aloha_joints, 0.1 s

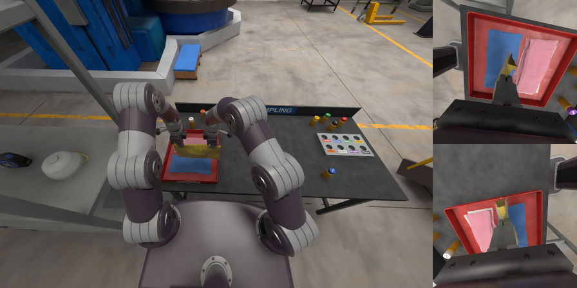R joints -30 44 10 84 0 41 -60, 464 45 209, 0 0 -100, -100 0 0, 2. L joints 5 35 14 100 0 32 -95, 463 224 207, -1 0 -100, 100 0 -1, 2. Torso joints 814. Base. Camera 15 5 879, 57 3 -82, 5 -100 0
[0.085, 0.611, 0.247, 1.739, 0.000, 0.552, -1.655, 0.02, -0.525, 0.772, 0.181, 1.474, -0.003, 0.709, -1.042, 0.02, 0.814, 0.000, 0.000, 0.000]

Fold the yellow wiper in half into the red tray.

[0.085, 0.611, 0.247, 1.739, 0.000, 0.552, -1.655, 0.00, -0.526, 0.772, 0.181, 1.475, -0.003, 0.709, -1.041, 0.00, 0.814, 0.000, 0.000, 0.000]
